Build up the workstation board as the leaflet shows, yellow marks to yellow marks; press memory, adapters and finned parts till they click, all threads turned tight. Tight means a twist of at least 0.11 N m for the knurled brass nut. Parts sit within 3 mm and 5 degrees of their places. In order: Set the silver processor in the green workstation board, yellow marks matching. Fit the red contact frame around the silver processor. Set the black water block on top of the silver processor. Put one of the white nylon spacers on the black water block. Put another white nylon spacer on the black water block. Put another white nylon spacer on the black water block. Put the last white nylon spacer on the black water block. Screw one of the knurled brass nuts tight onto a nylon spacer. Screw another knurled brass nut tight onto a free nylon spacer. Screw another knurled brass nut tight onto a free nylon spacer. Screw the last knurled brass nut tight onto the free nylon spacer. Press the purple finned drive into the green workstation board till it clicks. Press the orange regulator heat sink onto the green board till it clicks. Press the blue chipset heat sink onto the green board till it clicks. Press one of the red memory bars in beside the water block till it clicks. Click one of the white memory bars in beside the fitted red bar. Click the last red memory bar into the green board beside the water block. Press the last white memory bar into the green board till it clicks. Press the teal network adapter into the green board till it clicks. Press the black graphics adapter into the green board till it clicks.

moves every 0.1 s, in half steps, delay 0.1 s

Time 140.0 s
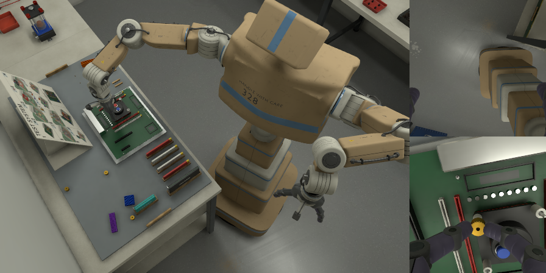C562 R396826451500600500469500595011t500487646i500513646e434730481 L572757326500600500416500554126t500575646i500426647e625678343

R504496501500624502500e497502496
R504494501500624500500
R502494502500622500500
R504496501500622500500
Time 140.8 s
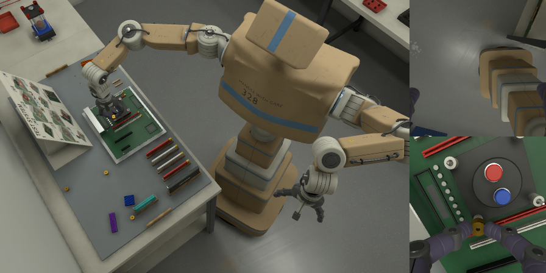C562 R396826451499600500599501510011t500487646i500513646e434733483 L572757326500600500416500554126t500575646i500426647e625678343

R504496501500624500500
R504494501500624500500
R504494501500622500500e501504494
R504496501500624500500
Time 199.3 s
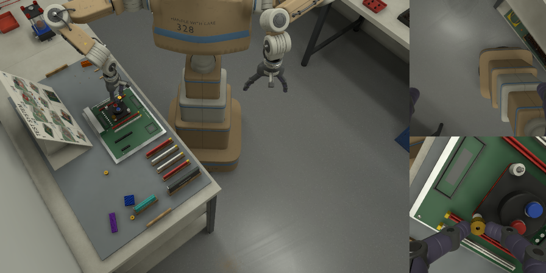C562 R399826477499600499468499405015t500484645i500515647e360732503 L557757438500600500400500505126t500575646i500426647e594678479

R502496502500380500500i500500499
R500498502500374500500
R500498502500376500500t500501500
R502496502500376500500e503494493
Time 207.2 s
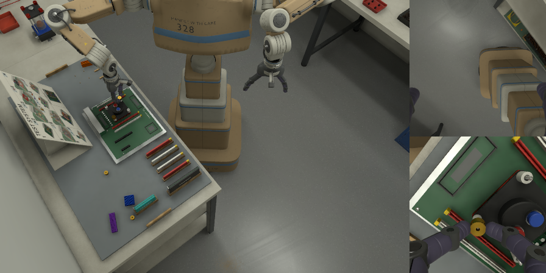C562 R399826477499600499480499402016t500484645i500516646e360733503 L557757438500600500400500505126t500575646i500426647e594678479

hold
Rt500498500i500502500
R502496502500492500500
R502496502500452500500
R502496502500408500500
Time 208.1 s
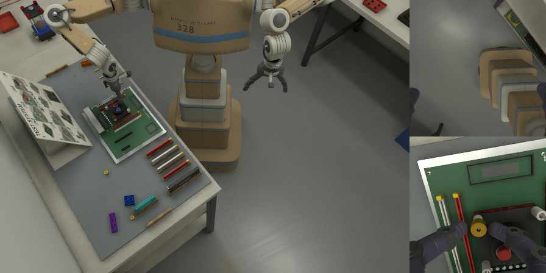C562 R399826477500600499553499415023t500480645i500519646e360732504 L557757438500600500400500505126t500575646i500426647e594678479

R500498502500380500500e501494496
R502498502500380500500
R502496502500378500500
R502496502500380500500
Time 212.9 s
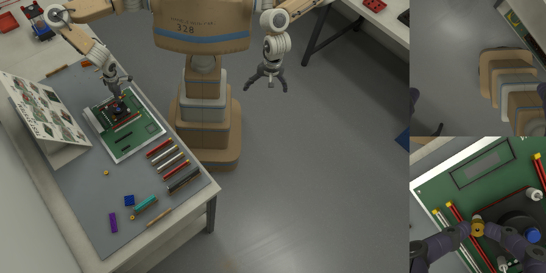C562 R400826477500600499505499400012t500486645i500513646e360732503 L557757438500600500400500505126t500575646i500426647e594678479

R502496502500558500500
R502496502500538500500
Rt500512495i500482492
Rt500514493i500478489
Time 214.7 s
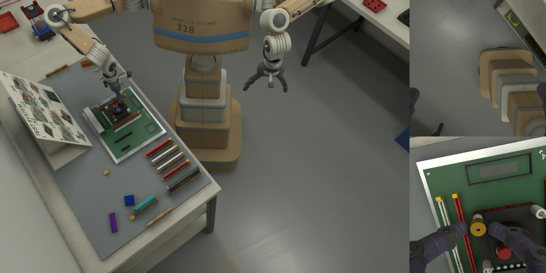C562 R399826477500600500551500414023t500480646i500519647e360732503 L557757438500600500400500505126t500575646i500426647e594678479

R502498502500380500500
R500496502500376500500
R500498502500380500500
R500498502500380500500e503494493
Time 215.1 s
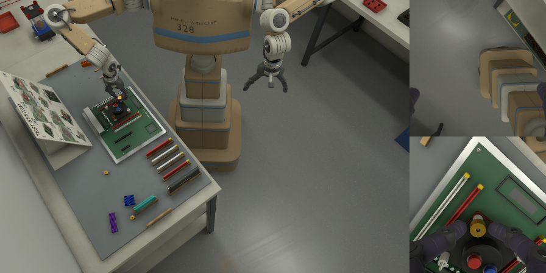C562 R399826477500600500599500483024t500480646i500520647e360732503 L557757438500600500400500505126t500575646i500426647e594678479

R503498504500378500500
R502496502500380500500
R501496504500380500500
R500496502498380500500t500504500i500495500
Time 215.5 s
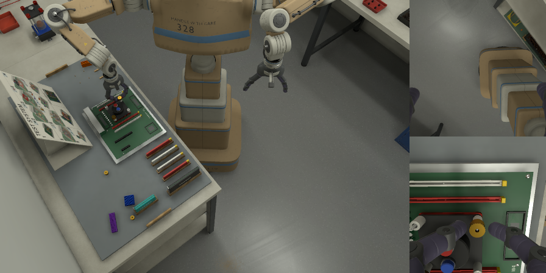C562 R399826477500600500576500565024t500480646i500520647e360731503 L557757438500600500400500505126t500575646i500426647e594678479

R502498502498380500500
R502498502500386500500t500504500i500494500e501494494
R502496502500426500500t500504500i500495500
R502496502500470500500t500502499i500496498
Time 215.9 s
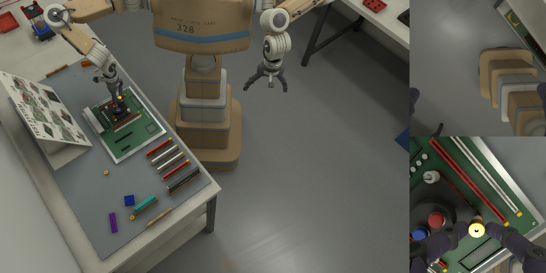C562 R399826477500600500505500600016t500483646i500515647e360731503 L557757438500600500400500505126t500575646i500426647e594678479

Rt500510496i500484493
Rt500518491i500473485
Rt500523489i500468482
hold
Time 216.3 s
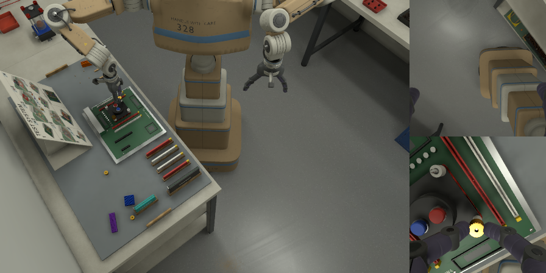C562 R399826477500600500499500600012t500485645i500513646e361731503 L557757438500600500400500505126t500575646i500426647e594678479

R502496502500504500500t500525487i500466479
R502496502500526500500t500526486i500464477
R502496502498548500500i500463477
R502494502498560502500t500526486
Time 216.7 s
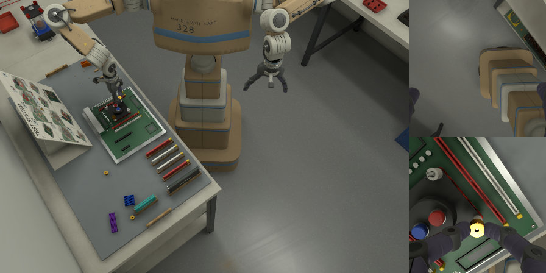C562 R399826477500600500512500599010t500486645i500512646e361731503 L557757438500600500400500505126t500575646i500426647e594678479

R502494502500562502500i500463476
R502496500500562500500
R502496500500562500500
R502496500500548500500
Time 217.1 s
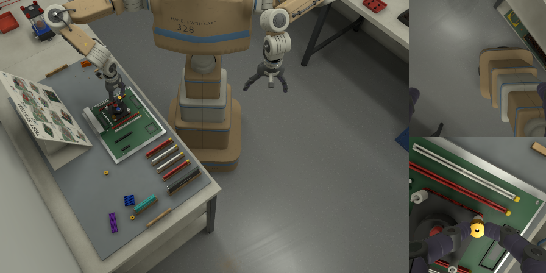C562 R399826477500600500553500585010t500486645i500512646e361732503 L557757438500600500400500505126t500575646i500426647e594678479

R502496500500532500500
R502496500498522500500
R502498502500492500500
hold
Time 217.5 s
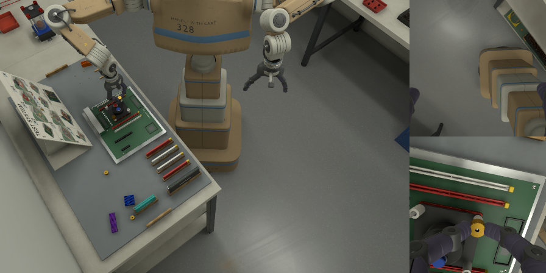C562 R399826477500600500570500572010t500486645i500512646e361732503 L557757438500600500400500505126t500575646i500426647e594678479

hold
hold
hold
R502496502500514500500
R502496502500528500500
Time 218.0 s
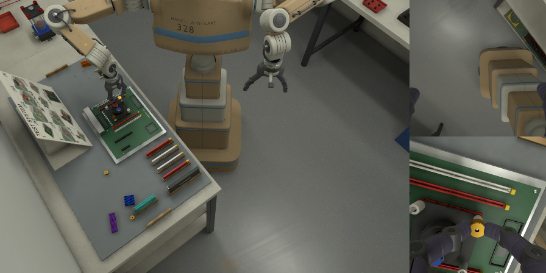C562 R400826477500600501564500577010t500486645i500512646e361732503 L557757438500600500400500505126t500575646i500426647e594678479

R502496502500534500500
R502496502500532500500
R502498502500522500500
hold
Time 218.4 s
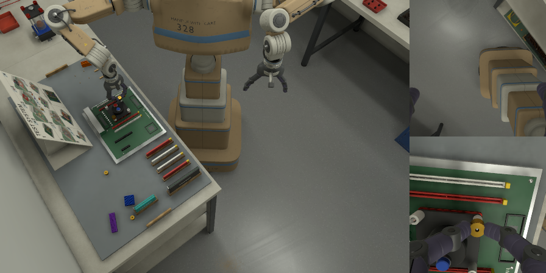C562 R400826477500600501579499562010t500486645i500512646e361733503 L557757438500600500400500505126t500575646i500426647e594678479

hold
Rt500520490i500471484
Rt500507497i500489496
Rt500499500i500501500
R500496502t500497500i500503500
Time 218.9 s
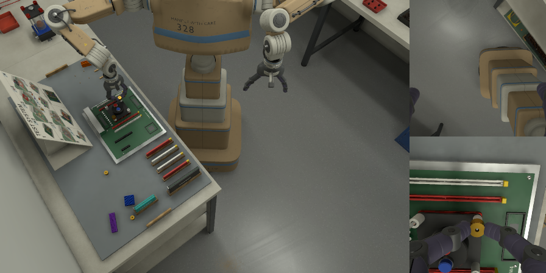C562 R400826477500600501581499559011t500485645i500513646e360733503 L557757438500600500400500505126t500575646i500426647e594678479

hold
hold
hold
R502490502t500501500
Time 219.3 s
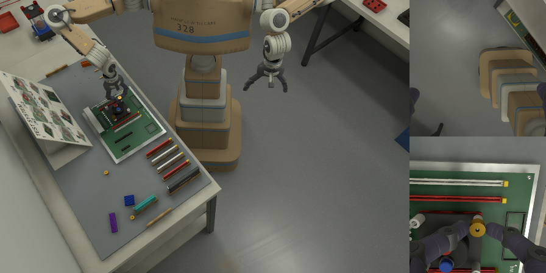C562 R399826477500600501581499559017t500482645i500516646e360733503 L557757438500600500400500505126t500575646i500426647e594678479

R502480502
R502468502
R503462504t500495500i500506500
R501464504t500494501
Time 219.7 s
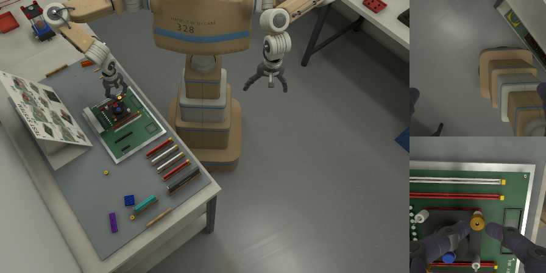C562 R400822477500600500581500559016t500483645i500516646e360731504 L557757438500600500400500505126t500575646i500426647e594678479

R500474502500500502500i500506501
R502484502t500497501
hold
Ri500501500
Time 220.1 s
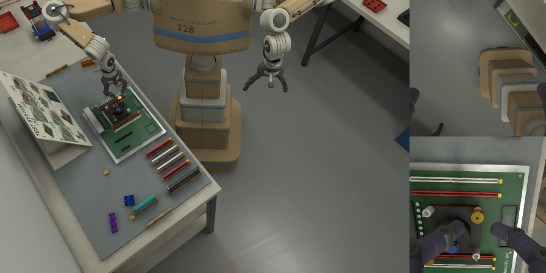C562 R400818477500600501581500559028t500477646i500522647e360729504 L557757438500600500400500505126t500575646i500426647e594678479

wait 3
R502498502
hold
R502498502
hold
hold
B502501505
B509504518
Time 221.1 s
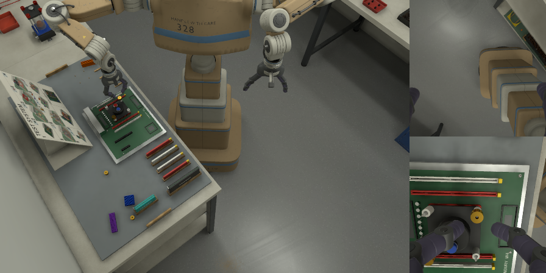C562 R400818477500600501581500559030t500477646i500523647e360729504 L557757438500600500400500505126t500575646i500426647e594678479

B519509536
R506498497500500500500 B527514552
B531517562
B532517563
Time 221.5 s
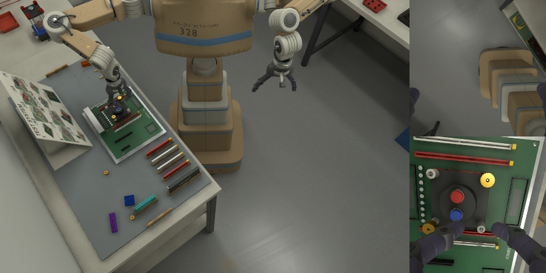C562 R408818462500600500575500566030t500477646i500523647e367729484 L568757437500600500400500496126t500575646i500426647e602678481

B529515557
B523511545
B514507528
hold
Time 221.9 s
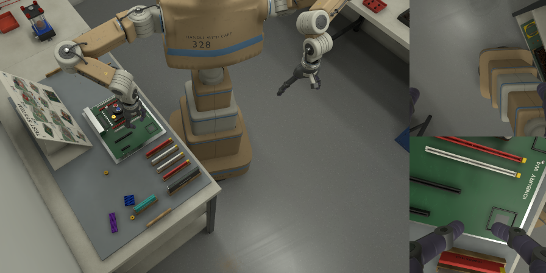C562 R428818436500600501563500577030t500477646i500523647e382729452 L590757437500600500402500480126t500575646i500426647e615678487

hold
hold
hold
hold
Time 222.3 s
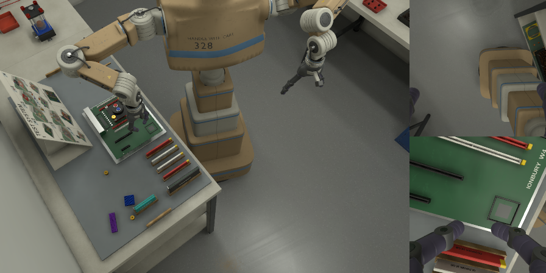C562 R429818434500600500562500579030t500477646i500523647e384729449 L591756439500600500402500478126t500575646i500426647e617678488

hold
hold
R501496504
hold
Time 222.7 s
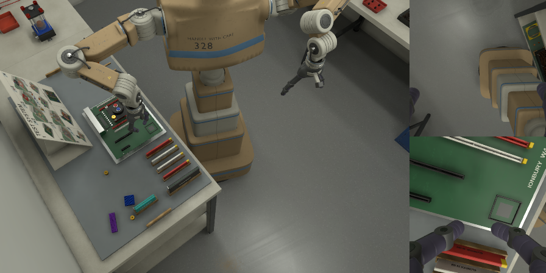C562 R430818433500600501562500578030t500477646i500523647e384729449 L591757438500600500402500478126t500575646i500426647e616678487

hold
R495498495500498500500
R487500484
R471502467500494500500
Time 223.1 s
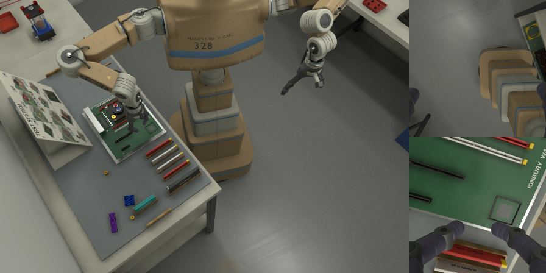C562 R429818433500600501562500579030t500477646i500523647e384729449 L591757438500600500402500478126t500575646i500426647e616678487

R458506451500490500500
R447508437498488500500
R440508430498488500500
R437508426498488500500
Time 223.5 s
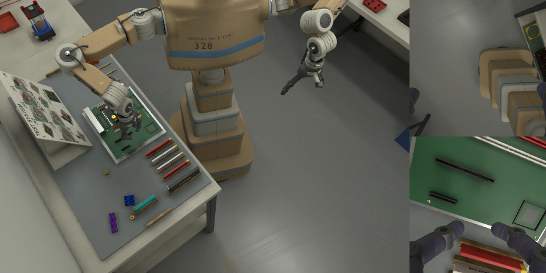C562 R421820423500600501557499582030t500477646i500523647e382730451 L591757438500600500402500478126t500575646i500426647e616678487

R437508426498488500500
R437508424498486500500
R437508422498486500500
R439510424496486503500
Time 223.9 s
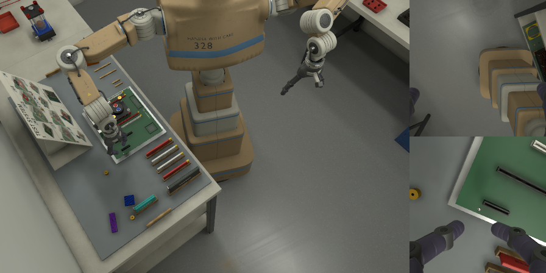C562 R407822407501600501549499587030t500477646i500523647e384730449 L591757438500600500402500478126t500575646i500426647e616678488

R442512429496488503500
R450514442498490502500
R465514456498492502500
R481512475
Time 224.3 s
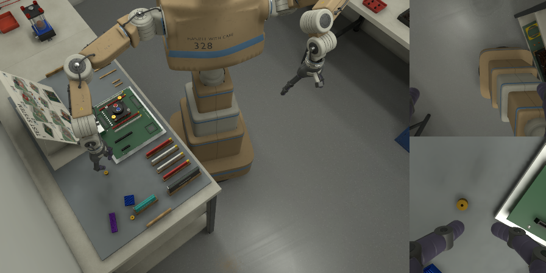C562 R395825392501600501541499591030t500477646i500523647e391732440 L591757438500600500402500478126t500575646i500426647e616678488

R492508489
R498504500498498500500
hold
hold
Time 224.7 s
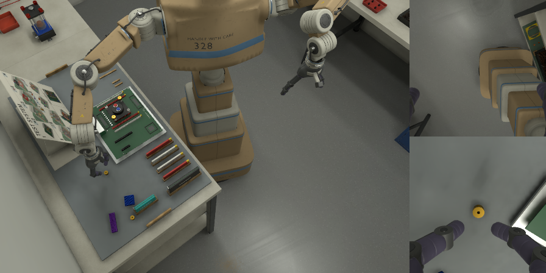C562 R392828388500600500539499592030t500477646i500523647e395734437 L591757438500600500402500478126t500575646i500426647e616678488

hold
hold
R503504504
R503514504
R503528506
